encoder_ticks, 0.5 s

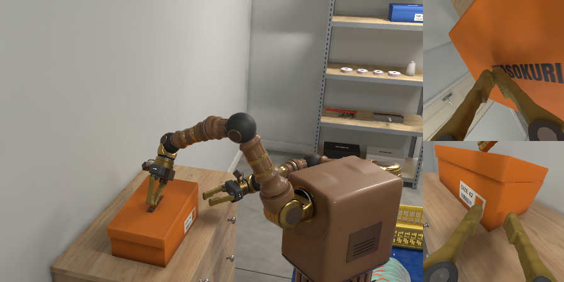R joints 80 -10 89 90 17 13 62, 335 359 1022, 4 99 -10, 100 -4 0, 36. L joints 172 21 -29 101 124 73 24, 284 609 1107, -35 51 -78, 41 -67 -62, 0. Torso joints 336. Camera -924 1060 1882, 80 -45 -40, -49 -87 1
2958,1939,3062,3067,2247,2194,2755,36,4005,2287,1720,3199,3460,2879,2316,0,336

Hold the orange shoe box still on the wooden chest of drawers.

2954,1867,3049,2955,2250,2151,2750,36,4020,2270,1711,3209,3477,2855,2320,0,336
